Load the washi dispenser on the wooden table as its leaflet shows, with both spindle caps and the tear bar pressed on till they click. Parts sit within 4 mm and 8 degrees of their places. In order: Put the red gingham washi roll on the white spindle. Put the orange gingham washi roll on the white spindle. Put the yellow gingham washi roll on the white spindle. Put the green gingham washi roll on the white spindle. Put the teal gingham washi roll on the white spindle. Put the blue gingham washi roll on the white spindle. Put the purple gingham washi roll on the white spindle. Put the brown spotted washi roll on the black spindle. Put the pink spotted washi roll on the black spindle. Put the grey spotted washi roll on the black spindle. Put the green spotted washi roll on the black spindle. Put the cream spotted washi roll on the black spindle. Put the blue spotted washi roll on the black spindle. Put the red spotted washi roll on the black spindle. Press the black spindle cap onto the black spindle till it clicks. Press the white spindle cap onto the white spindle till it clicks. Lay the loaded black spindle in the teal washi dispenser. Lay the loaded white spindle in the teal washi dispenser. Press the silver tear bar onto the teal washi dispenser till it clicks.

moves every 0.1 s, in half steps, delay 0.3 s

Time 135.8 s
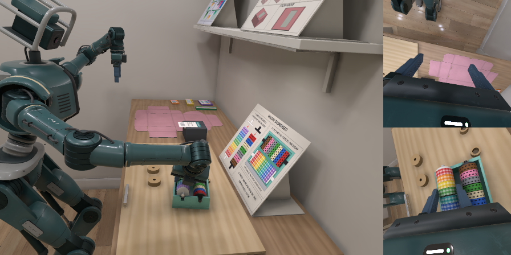C521 R502628457484577562598521499042e437579408 L413575600500600500485500599110e360555642

R499512498
R500504500500500500514
R499500498500500500505
hold
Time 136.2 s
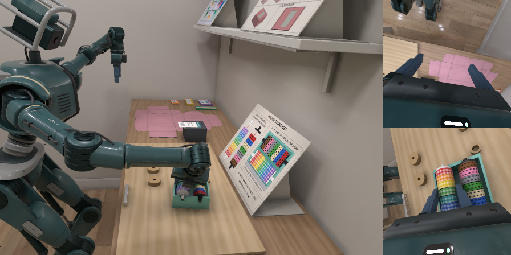C521 R502630456484577562598521499042e437580408 L413575600500600500485500599110e360555642

hold
hold
R500498500
hold
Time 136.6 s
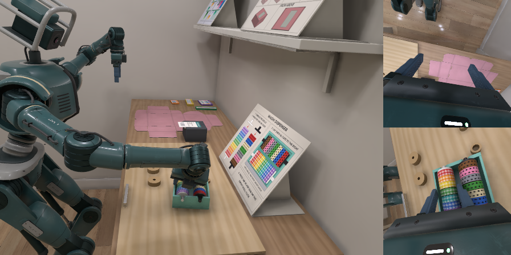C521 R502630456484577562598521499047e437580408 L413575600500600500485500599110e360555642

hold
hold
R506478501
R506456501499500498485
R482450499496498498500
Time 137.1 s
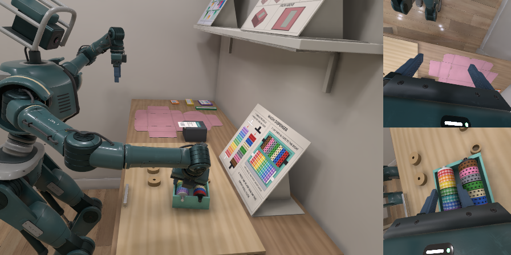C521 R502630456484577562598521499047e437580408 L413575600500600500485500599110e360555642

R452462497492496499500
R423478493479492493500
R403492490464486487500
R392502486452482482500
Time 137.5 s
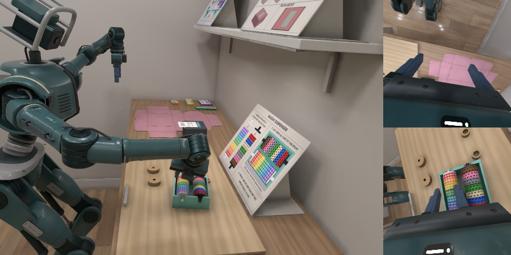C521 R498621456484579559598520500032e434576403 L413575600500600500485500599110e360555642

R385510484443480479500
R382520484443482479500
R391536485449486481500e471488477
R409546488464490487500
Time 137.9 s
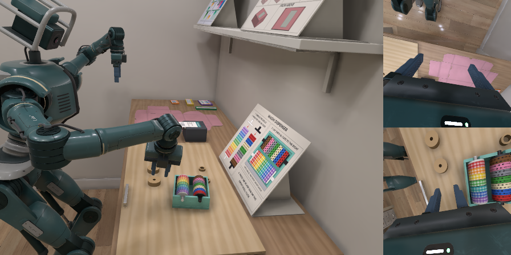C521 R475621453491596527599508507032e422571391 L413575600500600500485500599110e360555642

R435542495482494494500
R463528499
R484512500
hold
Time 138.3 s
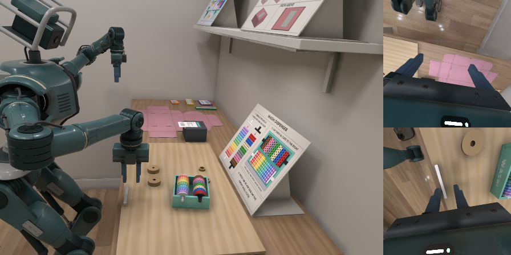C521 R456629451500600500599500513032e417570387 L413575600500600500485500599110e360554642

hold
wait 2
R503520500
R504538499500502500488
R503540498
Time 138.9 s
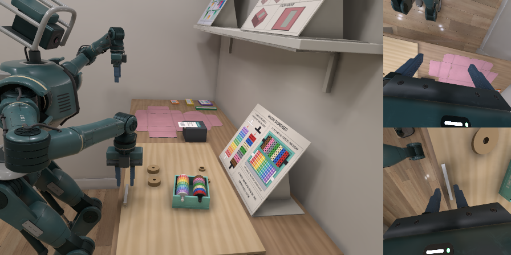C521 R454631451500600499599500513032e416571387 L413575600500600500485500599110e360555642

R500532500
R500518500
R500506500
hold
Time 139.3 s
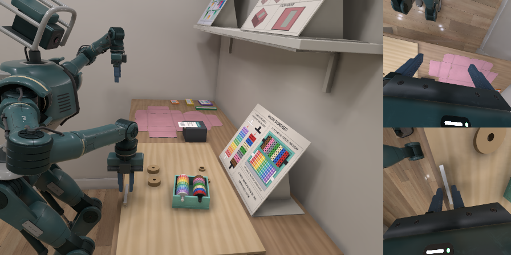C521 R455638451500600499599500512020e416573387 L413575600500600500485500599110e360555642

R500500500500500500480
hold
hold
hold
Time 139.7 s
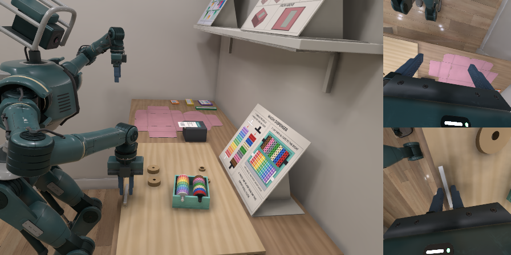C521 R455640451500600499599500512019e416573387 L413575600500600500485500599110e360555642

hold
hold
R508480501
R522462503
R556460506500504500500
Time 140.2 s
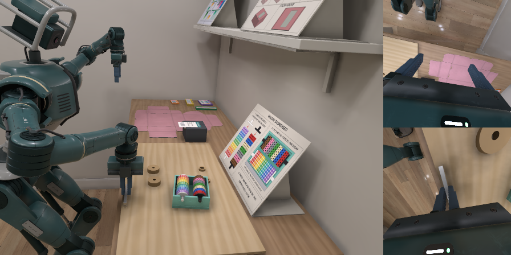C521 R455640451500600499599500512008e417573387 L413575600500600500485500599110e360555642

R590466510500510500500
R610468513500512500500e559486545
R610470513499512498500
R603472510500512497500
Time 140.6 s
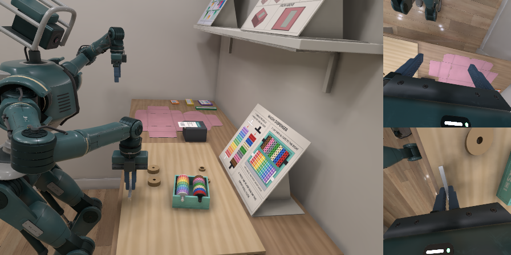C521 R463633452500600500600500510008e422572391 L413575600500600500485500599110e360555642

R594474509500508497500
R569482507499504498500
R545490505
R524494501
